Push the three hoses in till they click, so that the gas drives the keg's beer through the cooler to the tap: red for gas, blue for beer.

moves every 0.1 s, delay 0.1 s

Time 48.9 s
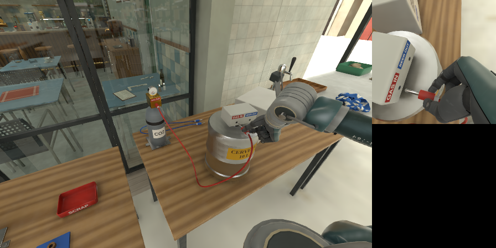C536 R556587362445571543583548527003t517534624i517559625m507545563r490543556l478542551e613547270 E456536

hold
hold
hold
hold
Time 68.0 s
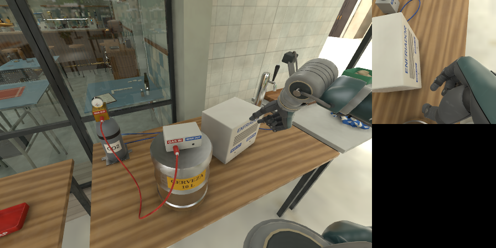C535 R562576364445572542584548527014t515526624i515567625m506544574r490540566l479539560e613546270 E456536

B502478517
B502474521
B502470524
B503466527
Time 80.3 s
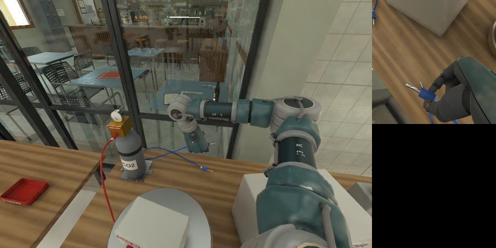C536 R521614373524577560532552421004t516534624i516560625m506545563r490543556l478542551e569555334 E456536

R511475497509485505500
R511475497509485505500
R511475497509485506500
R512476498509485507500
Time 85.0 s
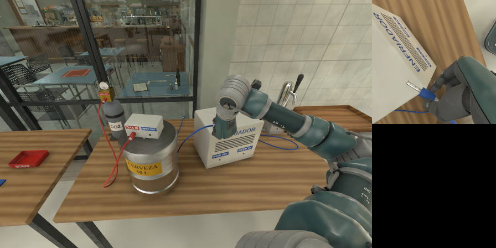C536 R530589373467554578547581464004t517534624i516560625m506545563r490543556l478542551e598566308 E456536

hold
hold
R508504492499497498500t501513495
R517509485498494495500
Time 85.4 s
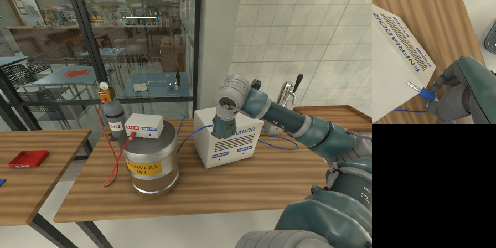C536 R530589373467554578547580464004t517534624i516560625m506545563r490543556l478542551e599567307 E456536

R529516482497491492500
R536522483497489490500
R541528488497487489500e518515458
R542532493497486489500t501515495i503485495e515512459
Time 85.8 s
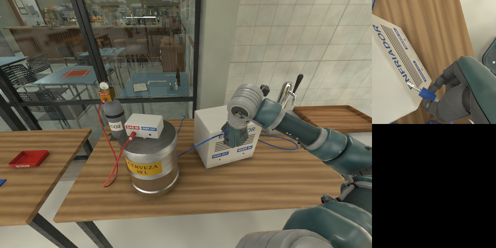C536 R540595368464560572559574467003t516534624i515561625m506545563r490543556l478542551e604570298 E456536

R541534500498486489500t501518494i503482494e512508463
R540536504499486489500t501520492i503480492e509503468
R538537508500485490500t502523491i504477490e507501472
R537538509500485490500t503525490i505474489e506498477
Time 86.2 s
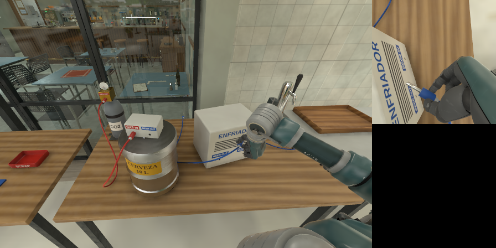C536 R558610367460568562575563479003t516535624i515560625m506545563r490543556l478542551e609574282 E456536

R536538511501485491500t503526489i505474488e504498483
R534539511501485492500e502499489
R532540510501485493500e501500492
R530539508501485493500e500501496
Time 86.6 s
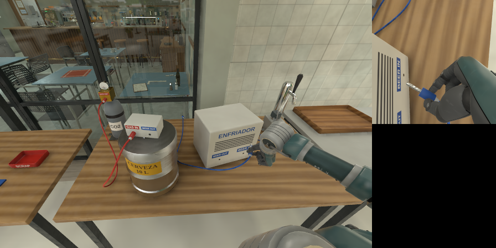C536 R575628372456573552585552500003t516535624i516560625m506545563r490543556l478542551e612573273 E456536

R526536505500485494500e500500499
R522533502500486495500e500500500
R516530497500487497500e500500499
R511526494499488498500e500501499
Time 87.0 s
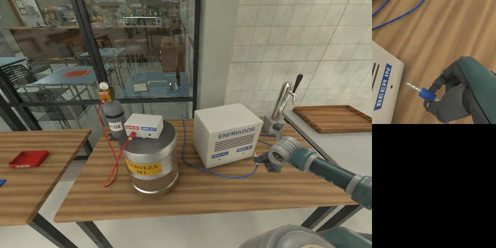C536 R585644373451576543587545518002t516535624i516560625m506545563r490543556l478542551e612574272 E456536

R505520496499490498500
R499515500499493499500t502523491i504477490
R496508502t500515495i502484494
R497502501t500511496i502488496
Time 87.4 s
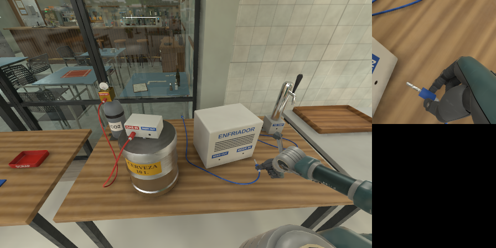C536 R587652372447578535585544529003t516535624i516560625m506545563r490543556l478542551e611574273 E456536

hold
Rt500512496
hold
hold
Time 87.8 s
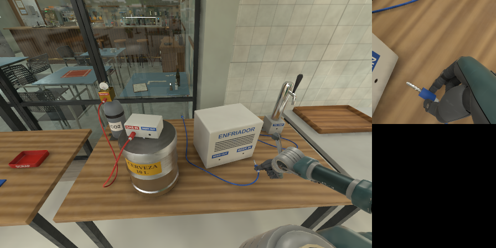C536 R587652372448578535585544529004t516534624i516560625m506545563r490543556l478542551e611574273 E456536

R498500500
R498499501
hold
hold
R499500499
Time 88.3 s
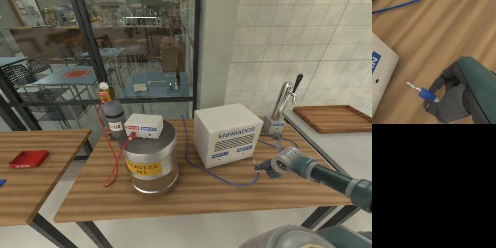C536 R587652373448578535585544529004t516534624i516560625m506545563r490543556l478542551e611574273 E456536

hold
R501499498500502500500
R504498498501506499500
R509498497501511499500
R512498496501515499500
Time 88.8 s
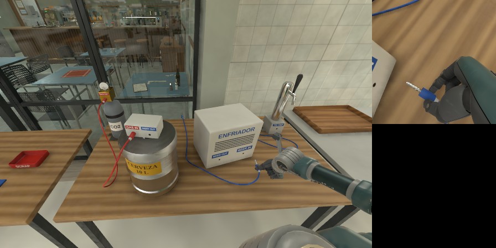C536 R588652372450578539587544524004t516534624i516560625m506545563r490543556l478542551e612574273 E456536

R515497494501517500500e499509494
R516497494501518499500e499509494
R517497495500519499500e498510498
R516497495500520499500
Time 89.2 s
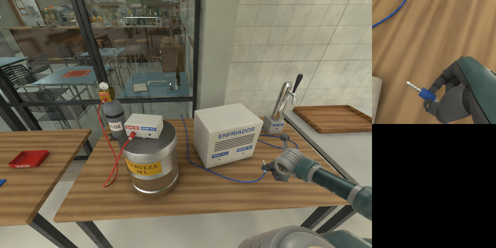C536 R595651371462577551590543502004t516534624i516560625m506545563r490543556l478542551e611577270 E456536

R516497495501520499500
R516497495501519499500
R516497496500519499500
R517496496500519498500t500514495i502486495e498506505
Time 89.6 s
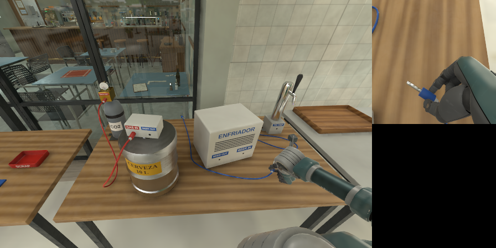C536 R604650369481577560587542474004t516534624i516560625m506545563r490543556l478542551e611579270 E456536

R520497497500519498500t500517494i502484494e497508507
R525497498500519499500t500520493i503481492
R529497500500517499500t501522492i504478491
R529498501500515498500t501520493i503480492
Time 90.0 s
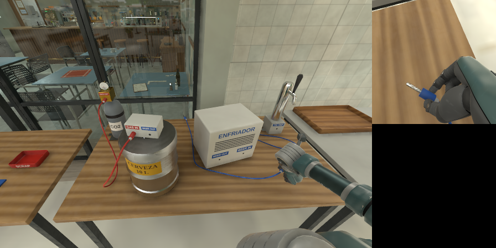C536 R616649369499578563578540452003t515534624i516560625m506545563r490543556l478542551e610581272 E456536

R529498501500514498500t501512496i502488496e497503511
R529498501500514499500e497504512
R529498501500514499500e497502514
R529498501499514498500e496501516
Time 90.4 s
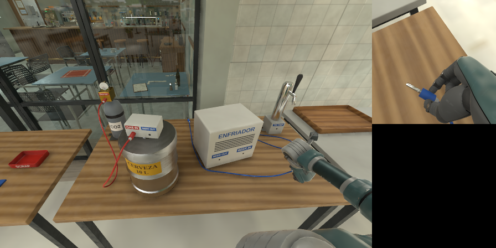C536 R629648369513578562567539437004t515534624i516560625m506545563r490543556l478542551e609582276 E456536

R526498501499513498500
R521498501500510499500
R513498500500507499500
hold
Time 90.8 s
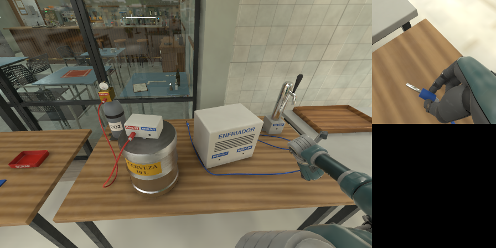C536 R639648370524578558557537427004t515534624i516560625m506545563r490543556l478542551e608582281 E456536

R500499499
R499500499500500500500
hold
R494499499500498500500
R486497497500493500500
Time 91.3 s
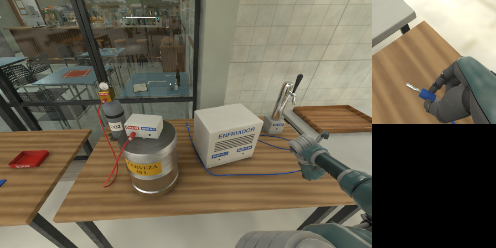C536 R638648370524578558557537427004t515534624i516560625m506545563r490543556l478542551e608582281 E456536

R475497498500488500500e502502490
R463499504500485500500e501502495
R455501512500482499500e500499502
R452503518500480499500e498499510
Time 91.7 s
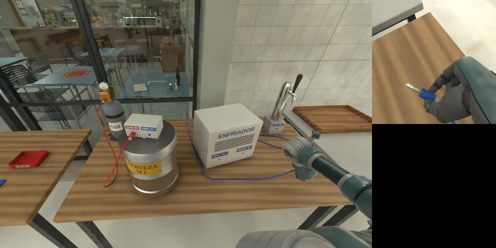C536 R624647372512578562571537440004t515534624i516560625m506545563r490543556l478542551e609581278 E456536

R454504519500480499500e498497511
R458504516500480499500e498497511
R463503512500480500500e499496508
R467502509500480501500e499499504
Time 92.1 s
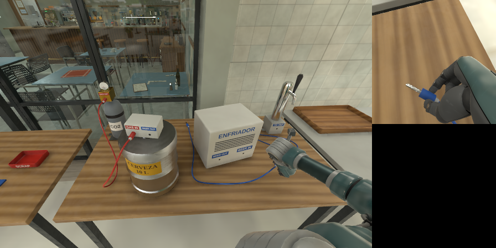C536 R608649378497578563584536460004t515534624i516560625m506545563r490543556l478542551e608581281 E456536

R471502505500481501500
R474501502499480500500
R478501499499480500500
R480500497499480501500e503496493
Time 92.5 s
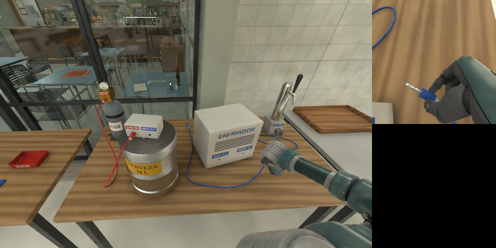C536 R596651380479578558592536485004t515534624i516560625m506545563r490543556l478542551e608579281 E456536

R483500494499481501500e503497491
R484500492498481501500e503495492
R486500491498481501500e503493493
R487500491498481501500
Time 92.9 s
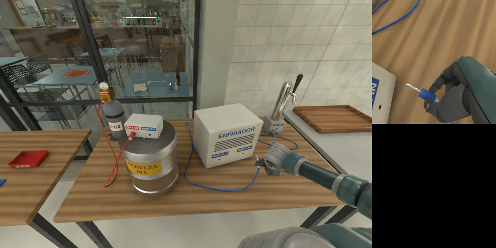C536 R588651376461579547592538513004t515534624i516560625m506545563r490543556l478542551e610576277 E456536

R489501494498485501500
R490502499499489501500
R492502503500493500500
hold
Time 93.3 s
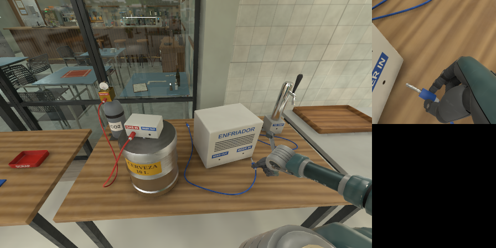C536 R584651375453579538588539527004t515534624i516560625m506545563r490543556l478542551e611573277 E456536

hold
hold
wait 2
R496502508497497499500
R494504516495495499500
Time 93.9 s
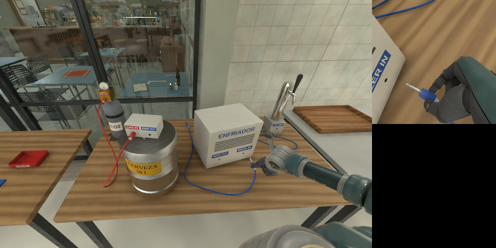C536 R583652376453580538588539528004t515534624i516560625m506545563r490543556l478542551e610573279 E456536

R492505521495494499500e492497530
R493504518496495499500
R496501510498497499500
hold
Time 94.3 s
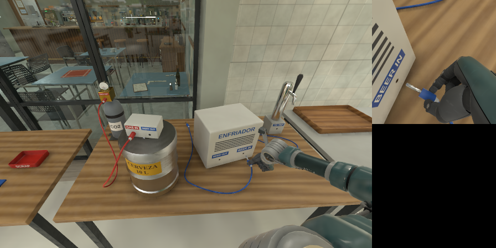C536 R581654383451583528586540533004t515534624i516560625m506545563r490543556l478542551e608571288 E456536

R499499499
R499499499
R499499500501500500500
R498499501503500500500
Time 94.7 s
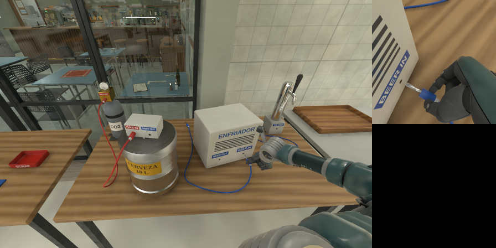C536 R581654383451583528586539533004t515534624i516560625m506545563r490543556l478542551e608571289 E456536

R497499502505500501500
R496499505
R497498508
R498496509500499500500
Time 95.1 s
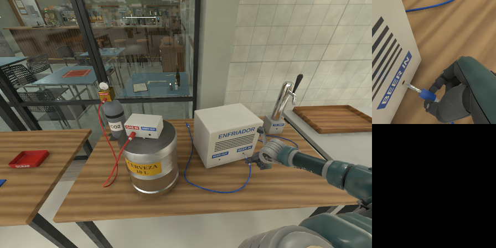C536 R580654385451581532586538535004t515534624i516560625m506545563r490543556l478542551e608572288 E456536

R501495506499499500500
R500494504499499500500t503515495i502485494
Rt504518494i503482493
Rt506520493i504479492
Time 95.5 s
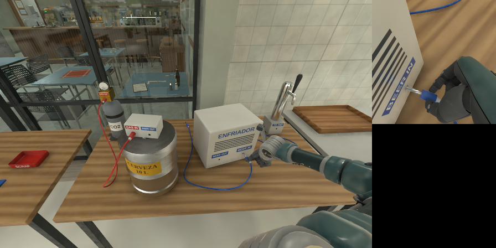C536 R581653387450582530585539535003t513534624i516560625m506545563r490543556l478542551e607571291 E456536

Rt506523491i504477490
R497499501t506527489i505473488
R498498498t506526489i502473487
R502500492t507523491i499477489
